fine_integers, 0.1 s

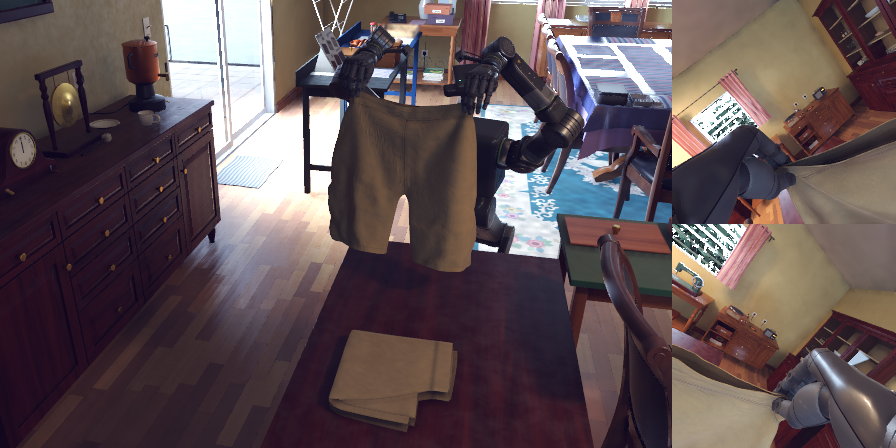R 569 -169 562, 50 0 -87, 87 0 50, 0, tips 15 37 125, 21 50 126, 3 48 125, -13 47 122, -28 49 109. L 569 165 562, 50 0 -87, -87 0 -50, 0, tips 16 -40 125, 22 -53 126, 6 -50 127, -12 -47 122, -28 -49 110. Base. Camera 2190 648 1026, -79 -43 -44, -48 88 0
56880,-16922,56217,19298,19267,5103,0,1533,3734,12479,2137,5025,12565,315,4804,12550,-1273,4704,12178,-2794,4938,10937,56918,16506,56172,-19285,19295,-5142,0,1597,-4013,12525,2220,-5318,12639,642,-5040,12745,-1226,-4701,12203,-2777,-4883,10967,0,0,0

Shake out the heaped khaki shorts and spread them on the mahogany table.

56823,-16940,56269,19290,19253,5114,0,1998,7297,10662,1861,2880,11509,501,3776,11936,-1274,4701,12179,-2787,4936,10938,56874,16529,56214,-19280,19278,-5156,0,1978,-7652,10666,1912,-3238,11717,484,-3666,11992,-1226,-4738,12202,-2771,-4881,10967,2,0,0
